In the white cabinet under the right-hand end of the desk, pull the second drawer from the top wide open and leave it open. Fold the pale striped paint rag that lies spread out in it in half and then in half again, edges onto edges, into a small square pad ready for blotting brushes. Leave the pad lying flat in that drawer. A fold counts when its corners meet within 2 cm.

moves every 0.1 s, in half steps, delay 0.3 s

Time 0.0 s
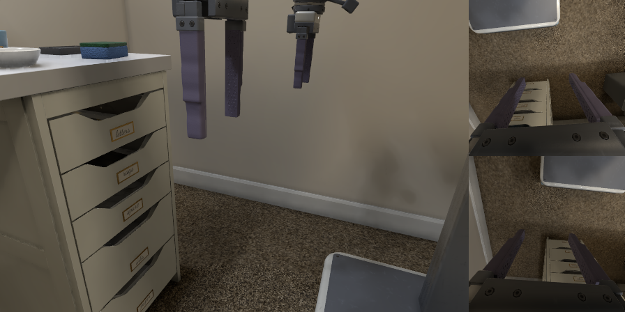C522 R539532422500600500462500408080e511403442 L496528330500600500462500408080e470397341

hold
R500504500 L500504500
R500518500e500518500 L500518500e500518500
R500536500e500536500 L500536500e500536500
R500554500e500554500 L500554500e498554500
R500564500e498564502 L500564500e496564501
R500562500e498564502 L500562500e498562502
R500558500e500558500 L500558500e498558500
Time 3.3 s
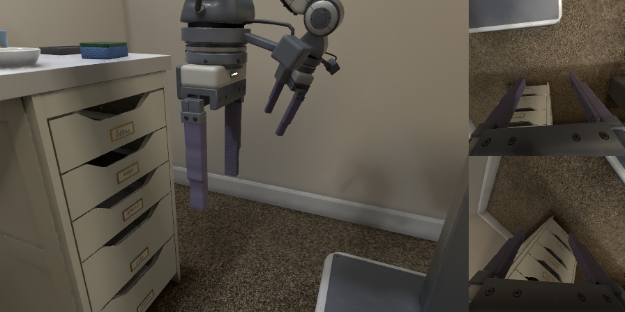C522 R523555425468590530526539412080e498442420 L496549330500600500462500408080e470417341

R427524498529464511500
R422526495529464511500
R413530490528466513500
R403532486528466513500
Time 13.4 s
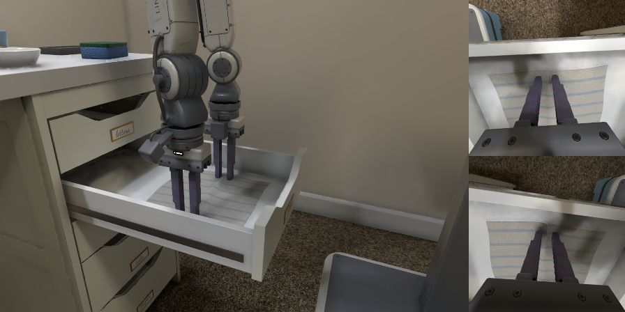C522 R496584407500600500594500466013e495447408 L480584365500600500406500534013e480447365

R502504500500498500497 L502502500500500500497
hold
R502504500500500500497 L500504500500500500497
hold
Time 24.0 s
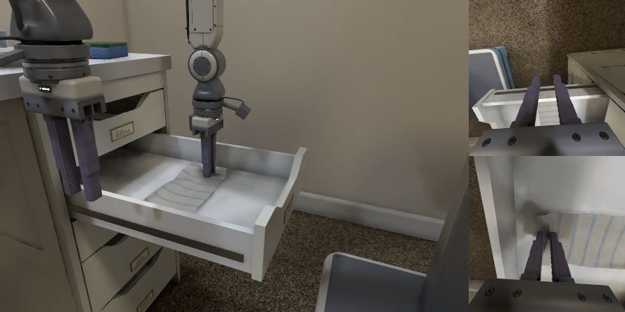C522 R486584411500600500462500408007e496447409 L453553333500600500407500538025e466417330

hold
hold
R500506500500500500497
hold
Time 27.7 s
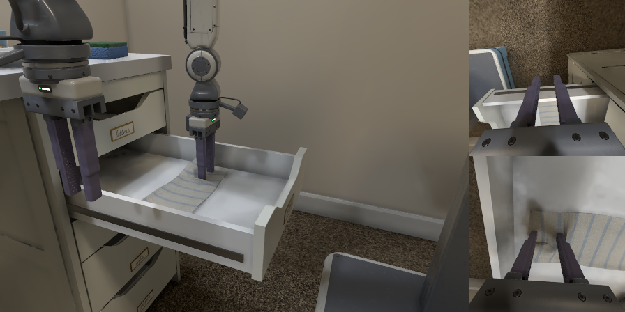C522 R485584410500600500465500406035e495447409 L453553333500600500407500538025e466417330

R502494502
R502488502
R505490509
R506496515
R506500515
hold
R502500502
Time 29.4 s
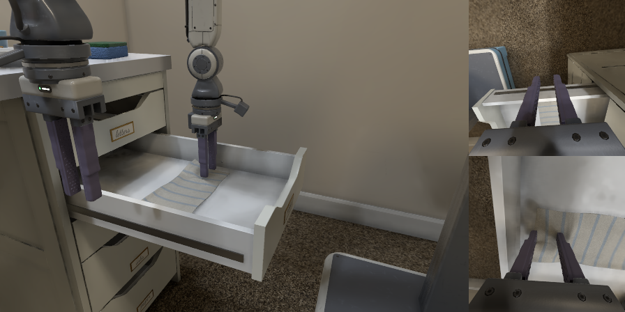C522 R486583413501600500465500406035e496447411 L453553333500600500407500538025e466417330

hold
hold
hold
R502510500498500500500
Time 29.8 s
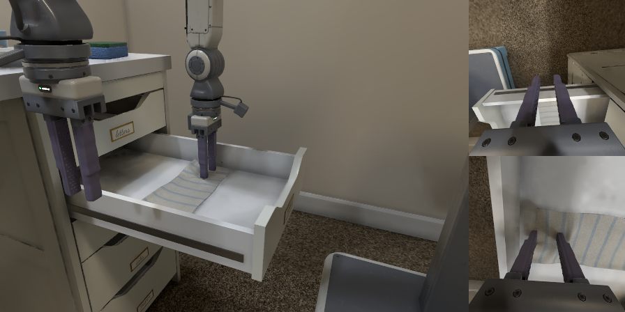C522 R486584413501600499465499406035e496447412 L453553333500600500407500538025e466417330

R500510500496500499500
hold
hold
hold
hold
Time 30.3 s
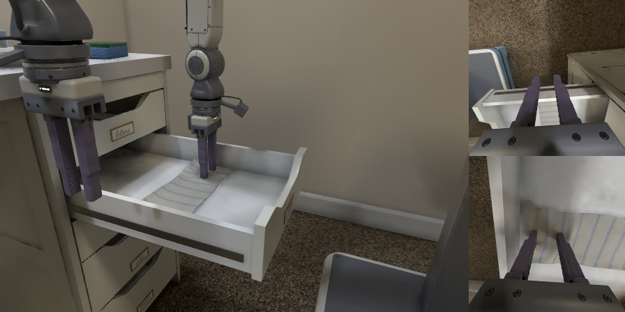C522 R486584413501600498465498406035e496448412 L453553333500600500407500538025e466417330

R500510500498500500494
hold
R500510500498500500494
hold
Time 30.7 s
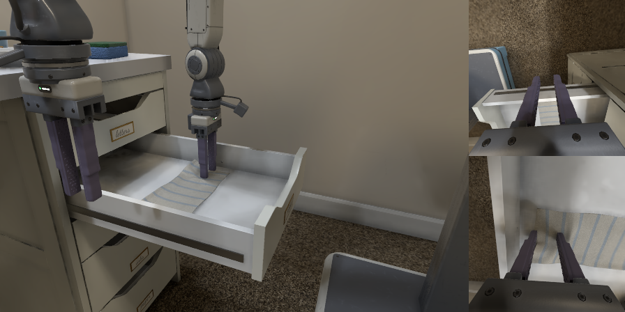C522 R486584413501600498465498406033e496447412 L453553333500600500407500538025e466417330

R500510498498500500494
hold
R500510500498500500494
hold
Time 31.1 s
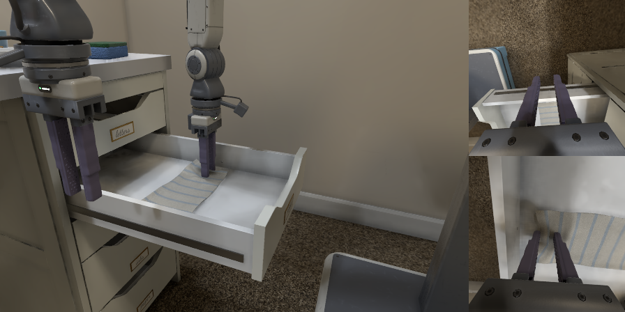C522 R486584413501600498465498406019e496448412 L453553333500600500407500538025e466417330

R502510500500500500496
hold
R502510500500500500497
hold
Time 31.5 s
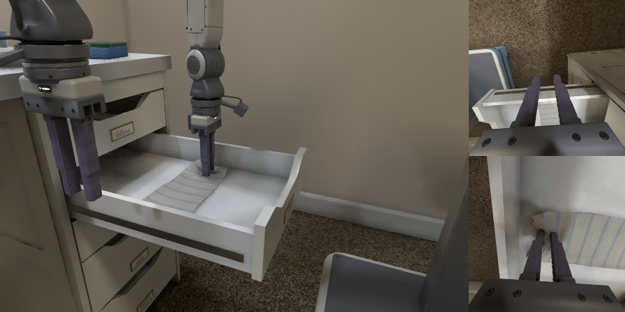C522 R486584413501600497465498406009e496448412 L453553333500600500407500538025e466417330

hold
hold
R498476489500500500497
R493444479
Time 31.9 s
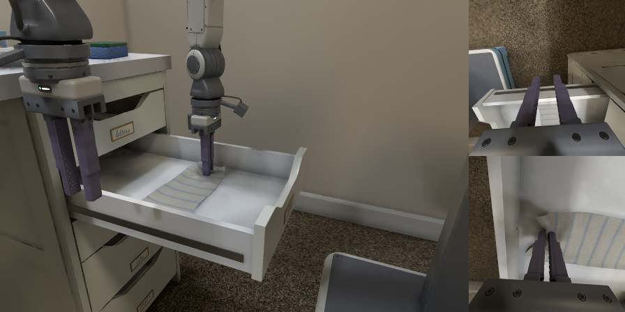C522 R486584413501600497465498406006e496448412 L453553333500600500407500538025e466417330

R484422461502498500500
R481424454
R486452463
R493476481502498498504
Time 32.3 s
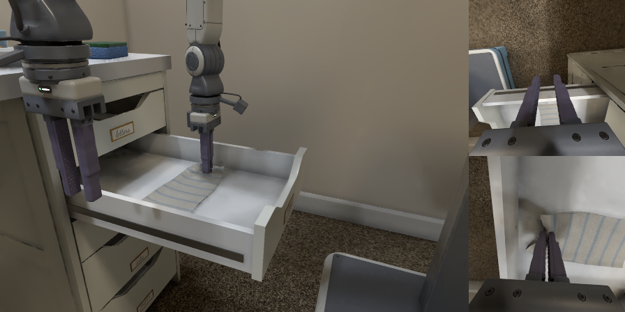C522 R485578411501600497465498406003e496440409 L453553333500600500407500538025e466417330

hold
hold
hold
hold
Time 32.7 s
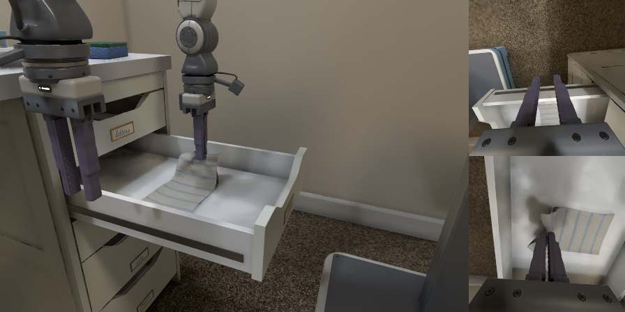C522 R483570405501600498466499406003e495434405 L453553333500600500407500538025e466417330

hold
R490486474
R478472446502496500500
R468468422504494503500
R467478416504494501500
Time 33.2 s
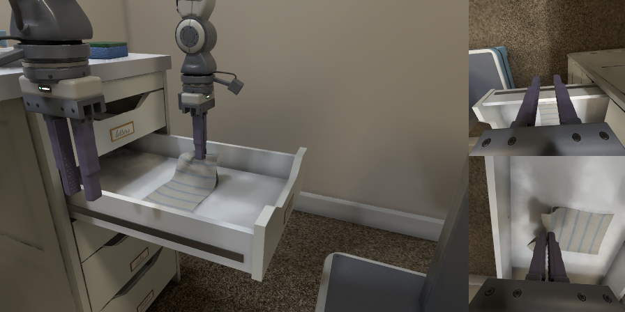C522 R482570404501600498467499406003e495434404 L453553333500600500407500538025e466417330

R465500417504496501500
R468520424504496501500
R477542442
R484548463
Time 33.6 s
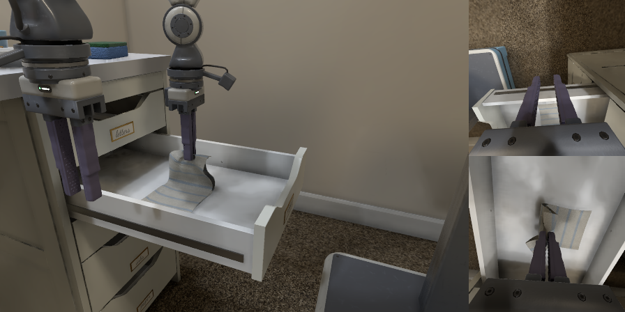C522 R476565390500600501470501405003e496431391 L453553333500600500407500538025e466417330

R493538483500498502500
hold
hold
hold
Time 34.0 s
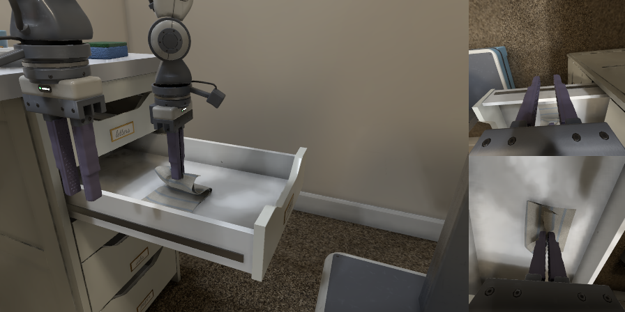C522 R473573382500600502471502404003e495439384 L453553333500600500407500538025e466417330

R500500500
R500498502
R504484513
R510470524
R511468530500502500500
R510476526
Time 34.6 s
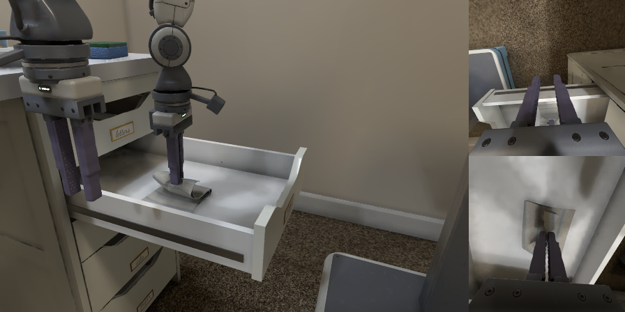C522 R473573382499600502472502404003e495439384 L453553333500600500407500538025e466417330

R504494511
R499508494
R495526483
R493534483
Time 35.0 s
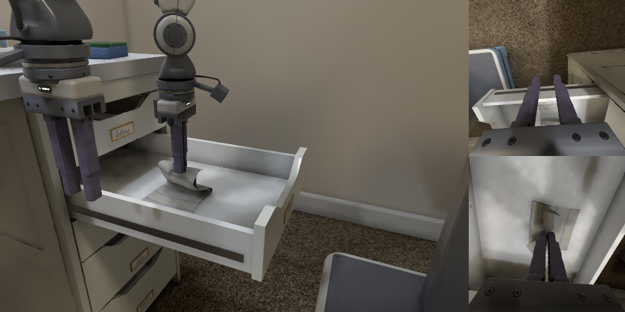C522 R475568387499600502471501404003e495434388 L453553333500600500407500538025e466417330

R494528487
hold
hold
R500500500
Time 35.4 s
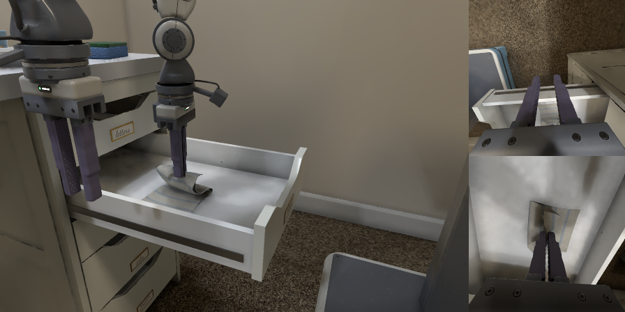C522 R474573384499600502471502404003e495439386 L453553333500600500407500538025e466417330

hold
R500502500
R497512493
R494524487
R496536485
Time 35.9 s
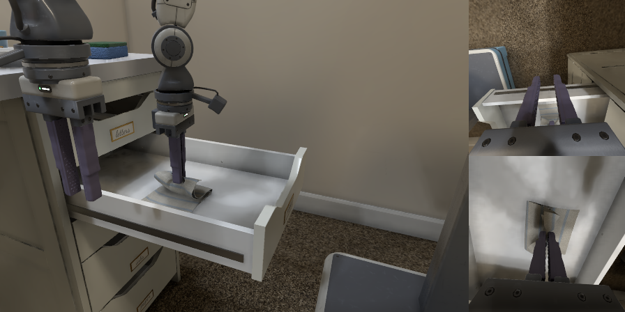C522 R474574384499600502471502404003e495440385 L453553333500600500407500538025e466417330

R496538487
R499526494
hold
hold
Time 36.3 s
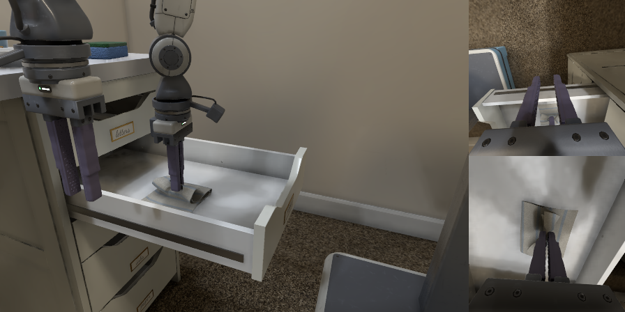C522 R473579382499600502471502404003e495445384 L453553333500600500407500538025e466417330

R500500500
hold
R500500500500500500520
hold
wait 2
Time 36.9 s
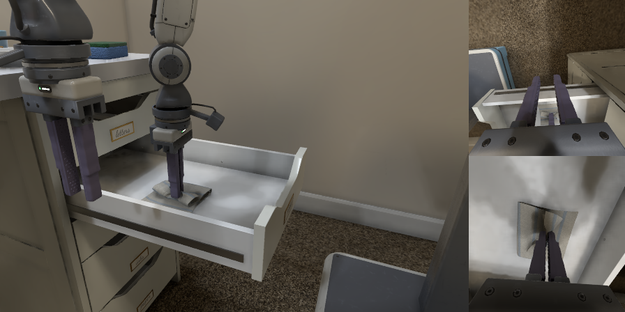C522 R473580381499600502471502404003e495447384 L453553333500600500407500538025e466417330

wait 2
R501500506498506498500
R502502511496510497500
R502506511
R499508504498506500500
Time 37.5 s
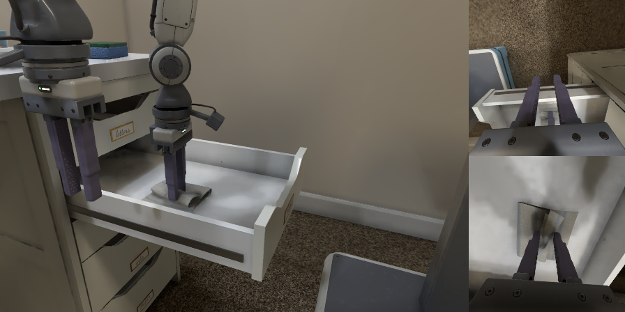C522 R473580381500600502470502405023e495447384 L453553333500600500407500538025e466417330

R495506493
R492504485
R490500476
R490500472
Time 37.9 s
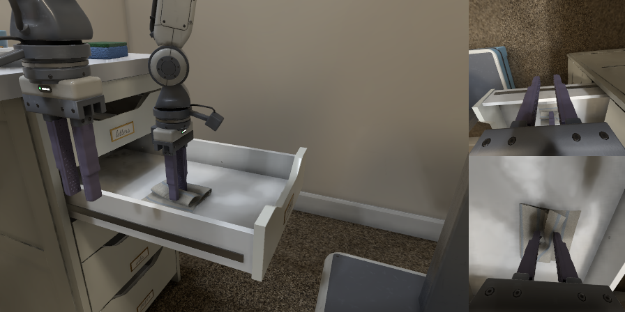C522 R473582382500600500466500406023e495448385 L453553333500600500407500538025e466417330

R491498478
hold
hold
hold
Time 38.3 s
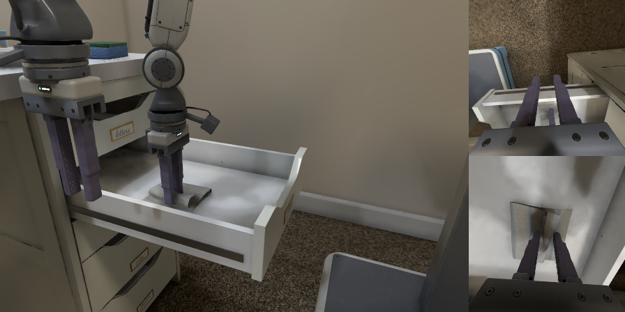C522 R471582378500600500466500406023e496449382 L453553333500600500407500538025e466417330

R494500489
R489500478500502500500
R485500469
R485498467500504500500
R483498467500504500500
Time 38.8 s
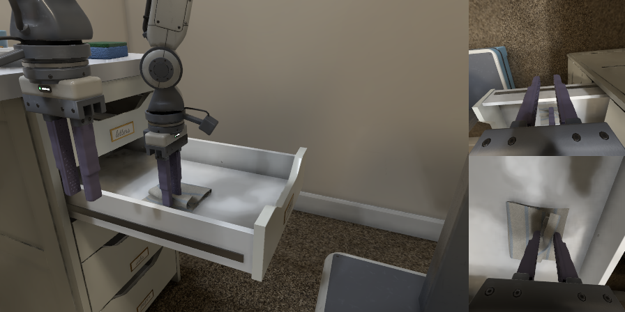C522 R470582377500600500466500406023e496450381 L453553333500600500407500538025e466417330

R487500469500504500500
R489500478
hold
hold
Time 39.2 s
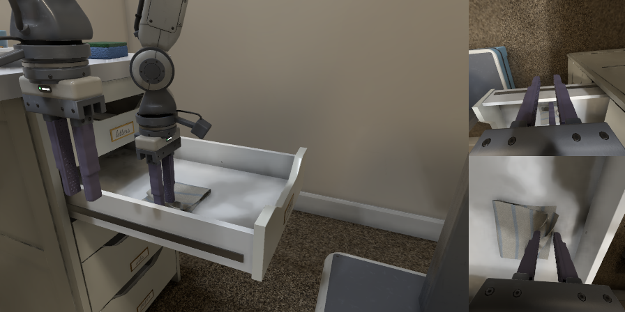C522 R468581371500600500464501407023e497451377 L453553333500600500407500538025e466417330

hold
hold
R502476502
R505456507
R516454527
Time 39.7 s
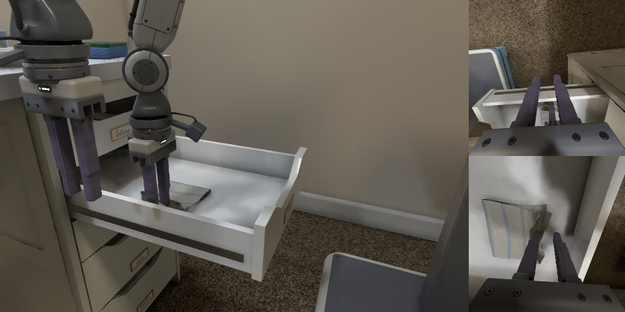C522 R467581369500600500463501407023e497452377 L453553333500600500407500538025e466417330

R528472549
R537488561
R535496558
R524500538
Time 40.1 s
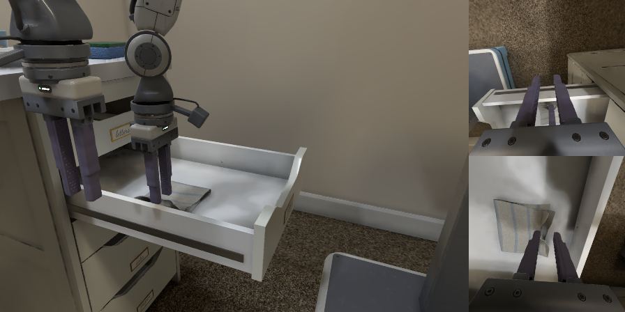C522 R469575373500600500463500407023e496444379 L453553333500600500407500538025e466417330

hold
hold
hold
R489500478500502500510
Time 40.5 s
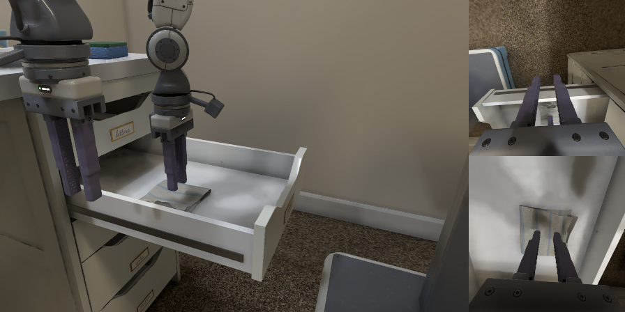C522 R474575381500600500463500407023e495441384 L453553333500600500407500538025e466417330

R477502456
R473512445500504500500
R477524452
R486536471
R494540487
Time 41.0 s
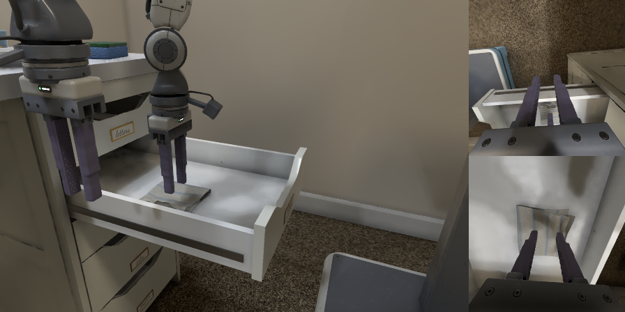C522 R471575376500600500462500407033e496443380 L453553333500600500407500538025e466417330

R498530498
hold
hold
hold
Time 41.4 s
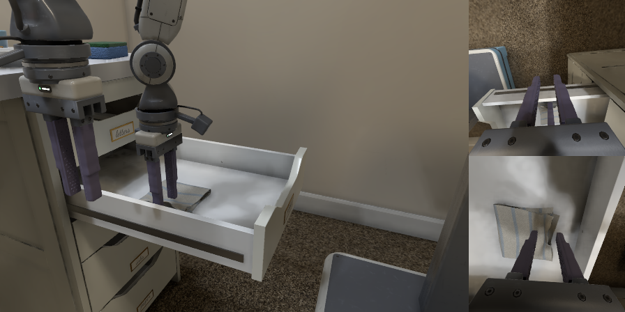C522 R469581371501600500461501408033e497450378 L453553333500600500407500538025e466417330

R502500502500500500497
R503500505
R501500504500500500497
hold
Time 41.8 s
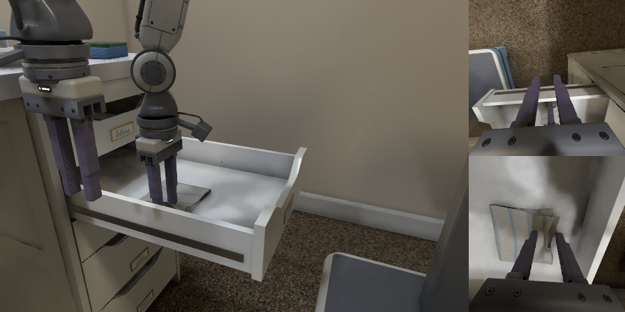C522 R469582371500600500461500408032e497451378 L453553333500600500407500538025e466417330

R500500502500500500497
hold
R502500500500500500497
hold
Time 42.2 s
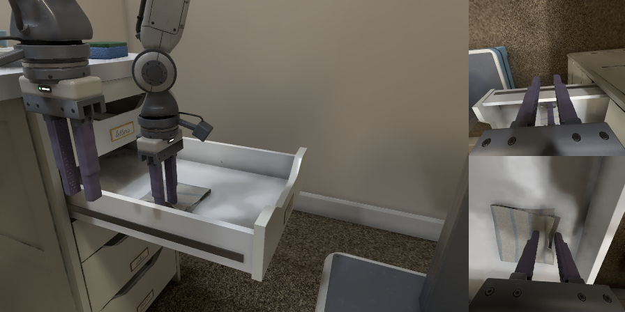C522 R469582372500600500461500408025e497451378 L453553333500600500407500538025e466417330

R500498500500500500497
hold
R500500500500500500497
R500500500
